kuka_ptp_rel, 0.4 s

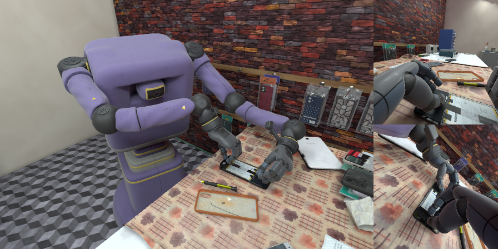R joints 86 -6 -80 74 39 -72 56, 589 137 31, 2 2 -100, 91 41 2, 3, tips 17 28 106, 26 46 106, 7 46 107. L joints 62 16 -11 49 85 -70 -25, 703 179 25, -14 -76 -64, -88 39 -27, 16, tips 17 -25 105, 26 -56 107, 7 -56 107. Torso joints 188. Camera 1044 -223 477, -79 37 -48, 45 89 -5

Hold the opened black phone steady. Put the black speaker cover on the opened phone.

R: PTP_REL {A1 1.92, A2 0.36, A3 -3.64, A4 -0.21, A5 2.14, A6 2.25, A7 2.31}
R: GRIP(0.2)
L: PTP_REL {A1 -0.03, A2 0.08, A3 -0.01, A4 0.42, A5 -0.04, A6 -0.04, A7 0.33}
L: GRIP(31.4)
SET_torso({t1 -1.2})
